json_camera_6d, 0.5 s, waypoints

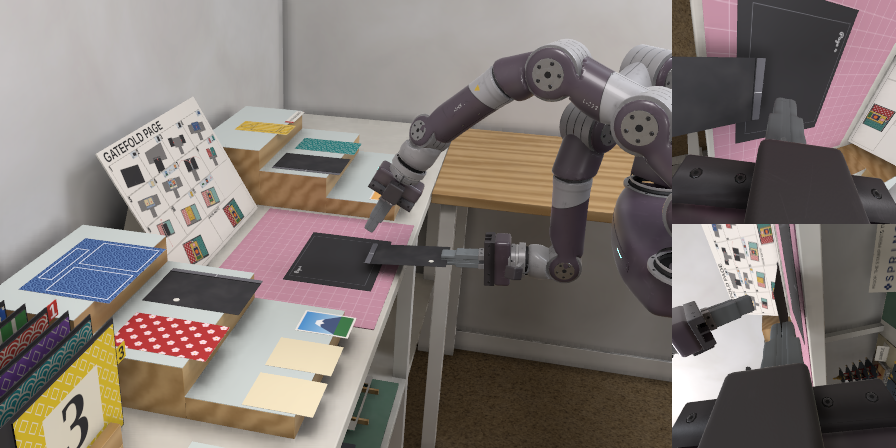R 223 67 1500, -97 -3 25, 7 91 40, 0. L 73 -1 1498, -47 75 46, -85 -53 0, 0. Base. Camera 713, 2 -91 -41
{"right": {"position": [0.223, 0.067, 1.500], "rotation": [0.238, -0.403, 0.884, 0.071, 0.915, 0.398], "gripper": 0.000}, "left": {"position": [0.073, -0.001, 1.498], "rotation": [-0.241, 0.395, -0.886, -0.850, -0.526, -0.004], "gripper": 0.000}, "base": [0.000, 0.000, 0.000]}

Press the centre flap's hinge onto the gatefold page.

{"right": {"position": [0.220, 0.068, 1.502], "rotation": [0.238, -0.404, 0.883, 0.073, 0.914, 0.398], "gripper": 0.000}, "left": {"position": [0.068, 0.001, 1.500], "rotation": [-0.240, 0.396, -0.886, -0.851, -0.524, -0.003], "gripper": 0.000}, "base": [-0.019, 0.001, -0.002]}
